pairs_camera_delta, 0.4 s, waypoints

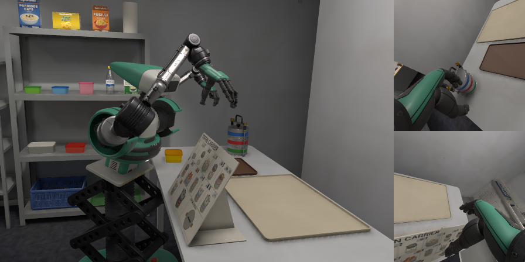R 74 -99 1135, -3 98 21, 92 11 -38, 96, tips 15 -12 123, 21 106 124, 4 106 125, -13 107 122, -28 104 102. L 76 -169 1997, -2 98 21, -92 -10 38, 52, tips 15 -13 125, 23 -80 126, 6 -80 125, -10 -41 66, -21 -39 60. Base. Camera 1312, 3 -98 -21

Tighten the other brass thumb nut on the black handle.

R: position x=+0 y=+0 z=+0 | L: position x=-14 y=+10 z=+7 rotation rx=-0.1 ry=-0.2 rz=+0.4 grip=+1 thumb thumb_x=+0 thumb_y=+0 thumb_z=+0 index index_x=+0 index_y=+0 index_z=+0 ring ring_x=+0 ring_y=+0 ring_z=+0 little little_x=+0 little_y=+0 little_z=+0 | base forward=+0 left=+0 turn_left=+0.0
